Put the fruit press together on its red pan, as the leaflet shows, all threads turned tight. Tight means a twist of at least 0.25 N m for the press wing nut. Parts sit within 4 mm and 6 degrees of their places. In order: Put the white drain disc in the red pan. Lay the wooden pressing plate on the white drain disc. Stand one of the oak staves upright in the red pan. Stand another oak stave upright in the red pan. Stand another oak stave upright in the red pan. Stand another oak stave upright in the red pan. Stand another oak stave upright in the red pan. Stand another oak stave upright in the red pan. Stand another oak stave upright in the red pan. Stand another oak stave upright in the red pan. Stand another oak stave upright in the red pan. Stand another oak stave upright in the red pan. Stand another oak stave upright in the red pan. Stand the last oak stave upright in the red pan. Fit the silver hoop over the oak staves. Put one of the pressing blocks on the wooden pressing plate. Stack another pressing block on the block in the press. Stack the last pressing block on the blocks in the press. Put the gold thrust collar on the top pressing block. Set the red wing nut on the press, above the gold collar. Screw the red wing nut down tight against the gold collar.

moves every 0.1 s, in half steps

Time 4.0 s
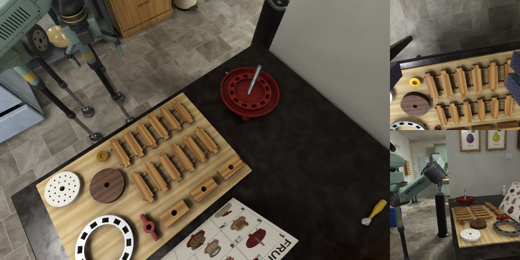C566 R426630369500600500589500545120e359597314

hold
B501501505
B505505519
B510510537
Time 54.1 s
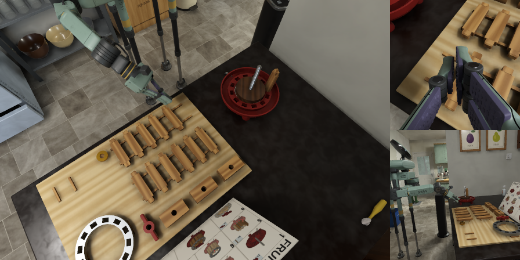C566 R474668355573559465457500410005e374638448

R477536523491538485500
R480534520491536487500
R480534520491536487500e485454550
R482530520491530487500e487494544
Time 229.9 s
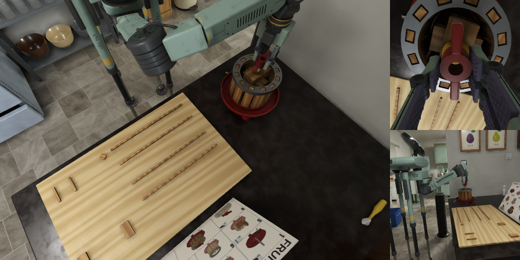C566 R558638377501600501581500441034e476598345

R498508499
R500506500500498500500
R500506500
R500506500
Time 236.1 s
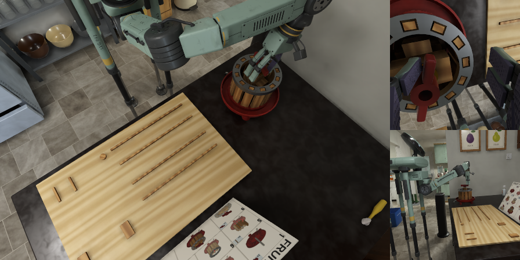C566 R554640363476596485419472449080e485598350

R445502473498464499500
R441500495500466500500
R451500522499466502500
R465500538499464502500
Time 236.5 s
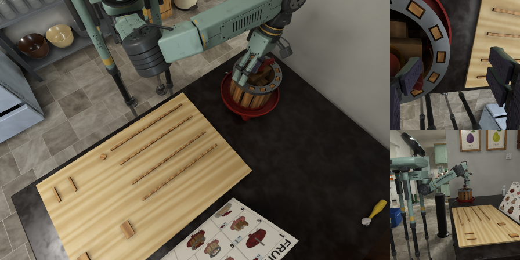C566 R544640363481596479434472430080e473597344

R488502555499462502500
R510502558502464501500
R535502555502464501500
R555502543500466500500
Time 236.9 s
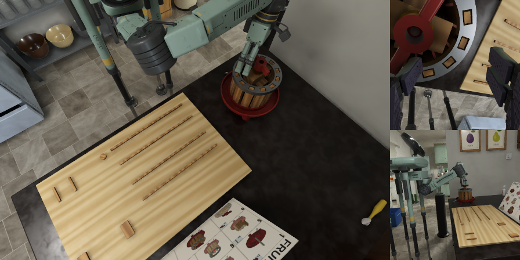C566 R545640373486596476452472417080e476597345

R570502524500466500500
R579502506500464500500
R578502479500464500500
R566500459501464498500
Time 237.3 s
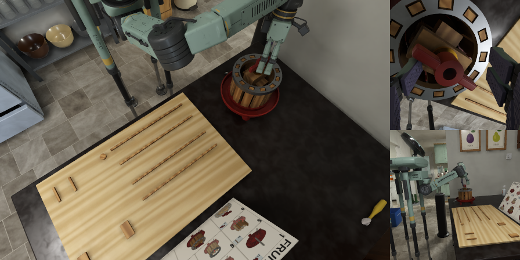C566 R562640374492596473477472407080e487599351

R548500442501466498500
R530502433499464498500
R505502433499466498500
R483502440499464498500
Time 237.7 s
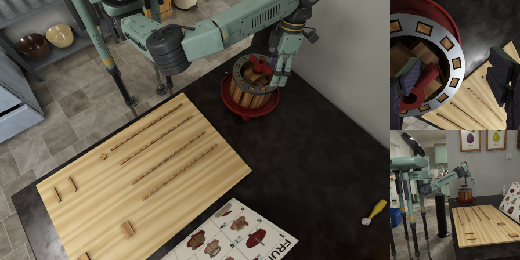C566 R567641361500596472501472404080e485601348

R462500457501464498500
R452500477501464498500e438514461
R448500503500466500500
R450502526500464500500
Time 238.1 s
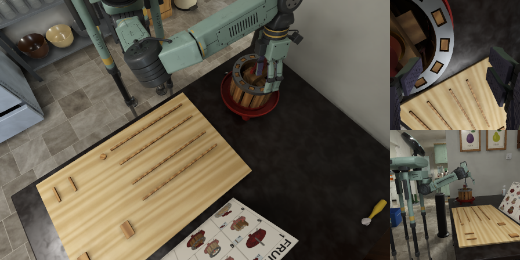C566 R557641358508596473525472407080e473604341

R465502549499464502500
R481502563499466502500
R507502570499466502500
R529502572502464501500
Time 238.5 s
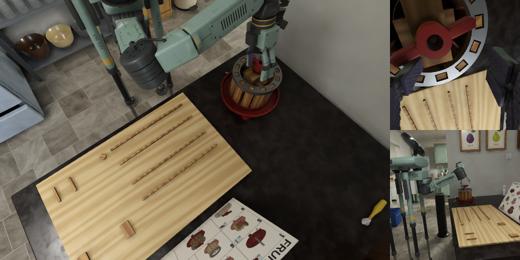C566 R555641370514596475547471417080e470604340

R550500561502464501500
R566500548502464501500
R574500523500464500500
R574502501501464498500
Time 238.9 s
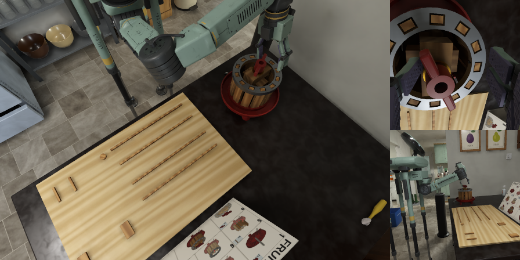C566 R568641378519596480567472432080e481605344

R564502477501464498500
R552502460501464498500
R528502447501466498500
R506502444501466498500
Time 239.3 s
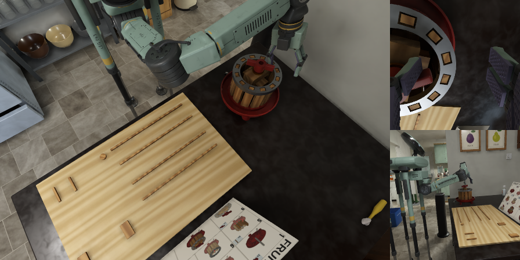C566 R577642370524596486582472450080e484609344

R480500451498466499500e462526472
R461500461498464499500
R446502484500464500500
R439502505500464500500
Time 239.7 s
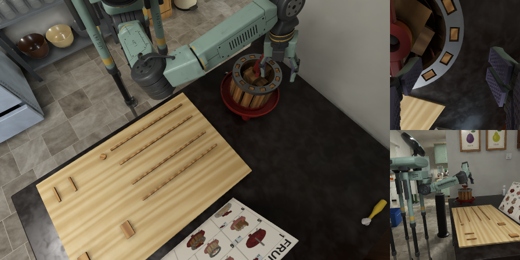C566 R569642364527596492592472473080e475614338

R440502532500464500500
R448502550500464500500
R468500568499464502500
R484502577499466502500
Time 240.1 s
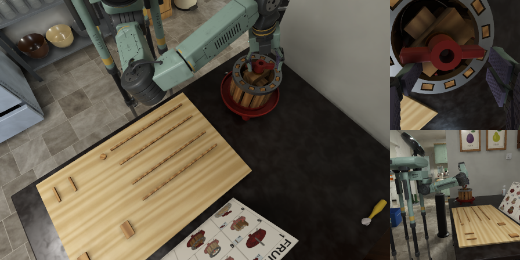C566 R560642375529596499596471497080e468616335

R503500569501470502500
R509498552501478502500
R510484523501488511500
R502472501499496518500
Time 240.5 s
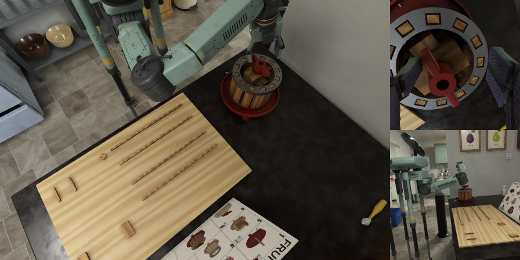C566 R561641384526597503596474510080e474615337

R495476480497500528500e526454525
R488490468496500532500e516450525
R488502466496500530500e515462521
R490506475498500522500
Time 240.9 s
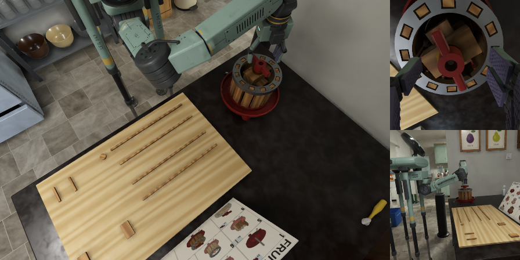C566 R559638378504600501599496510080e478607342

R493506488499500512500
hold
hold
hold
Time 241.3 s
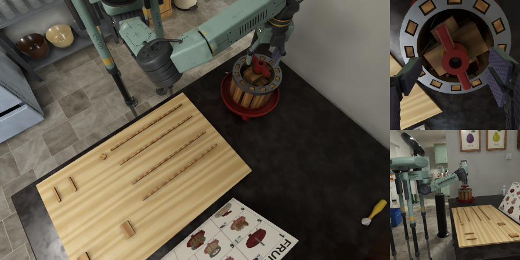C566 R558639377500600500599500511080e479606343

R503504497500496500466
R503510495499492502500
R501520496498492501500
R500524500
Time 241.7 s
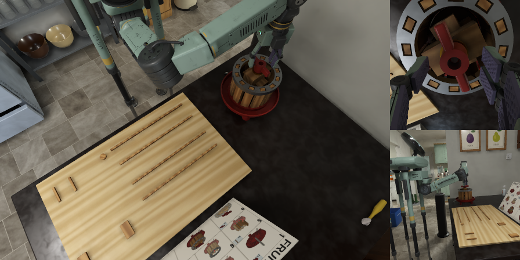C566 R559642376499600500599501515060e480607343

R500518500
hold
hold
hold
R498500499502500501460
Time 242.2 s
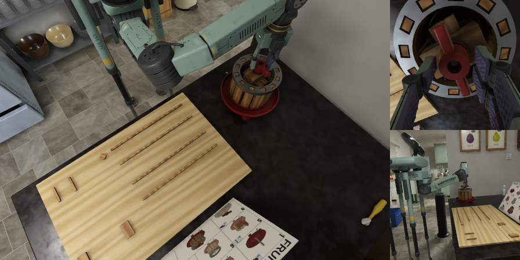C566 R559643376500600499599501515046e480608342

R500500500502500501460
R500500500500500500460
R499500502500500500460
R500500500500500500466
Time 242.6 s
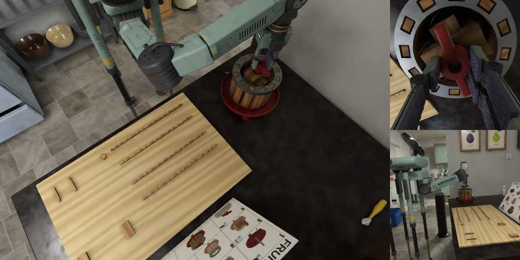C566 R559643376499600500599501515033e480608342

hold
hold
hold
R500500500500512500500
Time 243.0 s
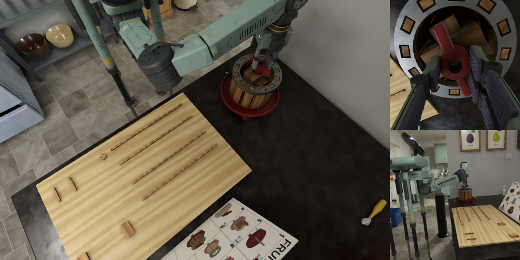C566 R559643376499600500599501514033e480608342

R500500500500532500500
R500500500500554500500
R500500500500572500500
R502500501500582500500
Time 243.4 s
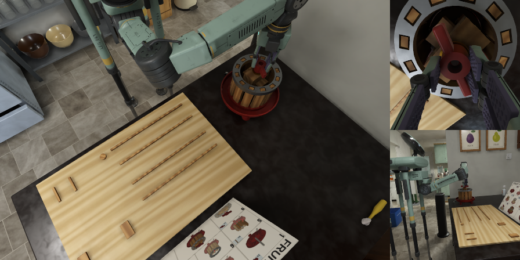C566 R558643376499600500596501474033e479606342

R502500501498588499500
R502500501498586499500
R502500501500586500500
R502500501501578498500
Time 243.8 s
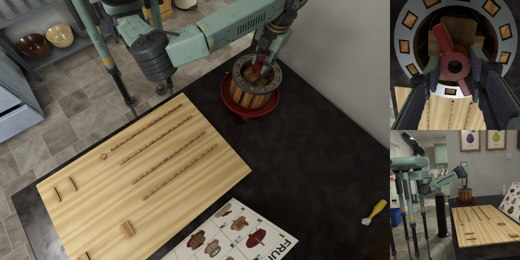C566 R558643376499600500564501423033e477601344

R502500501500562500500
R502500501500550500500
R502500499500542500500
R502500499499536498500
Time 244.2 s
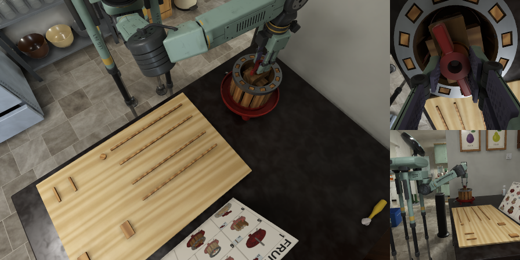C566 R558643376499600500535501406033e476598345

R504500499499534498500e499498502
R504500499498526499500
R504500499500514500500e504508499
hold
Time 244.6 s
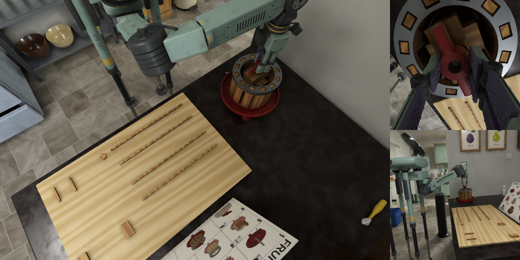C566 R558643376499600500522501402033e476598345

hold
R502500499501502498537
hold
hold
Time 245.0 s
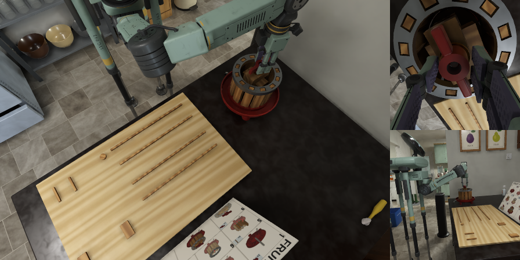C566 R559643376499600501521501402041e476599345

hold
hold
hold
hold
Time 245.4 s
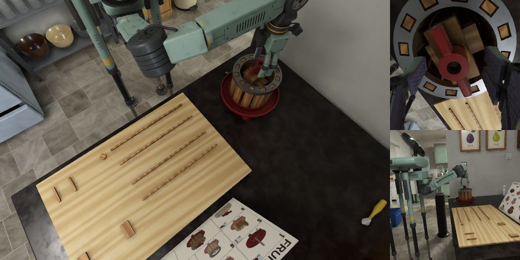C566 R559643376500600501521501402070e476599345

hold
R500496500
R500476500
R493454502
R470448511
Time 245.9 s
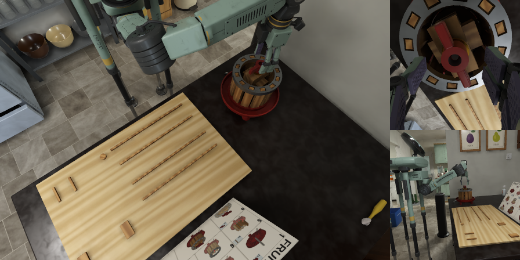C566 R558639376500600501521501402070e475597346

R445456521
R427470526
R420480529
R418484530e454512478
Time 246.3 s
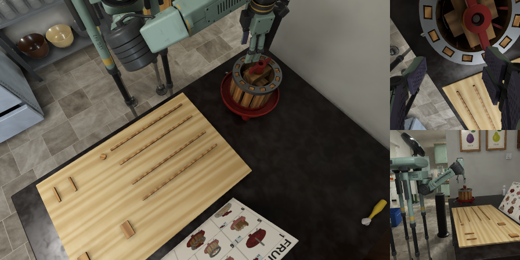C566 R543631382500600500521500402070e465592344

R415484532e461522475
R418486530e457512483
R418486530499500502500e451498491
R423484527
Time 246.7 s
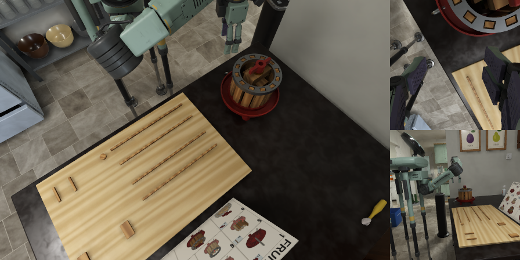C566 R526628388501600500521499402070e456594340

R432486524
R457492516
hold
hold
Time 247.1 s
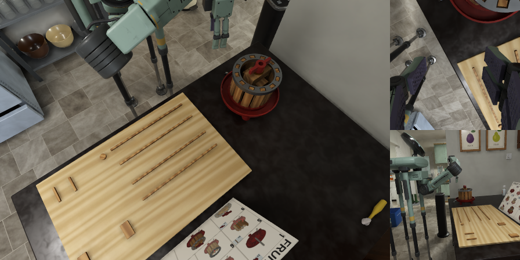C566 R519627391500600500521500402070e449594340

hold
hold
hold
hold
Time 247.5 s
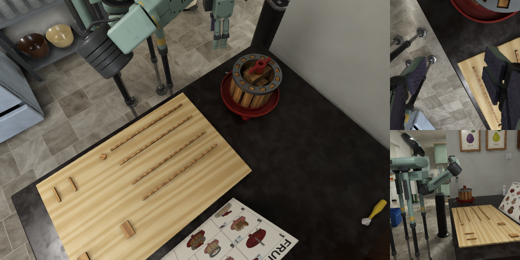C566 R519627391500600500521500402070e450594340

hold
hold
hold
hold
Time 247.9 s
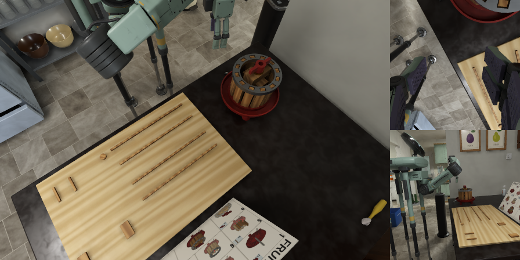C566 R519627391500600500521500402070e450594340

done
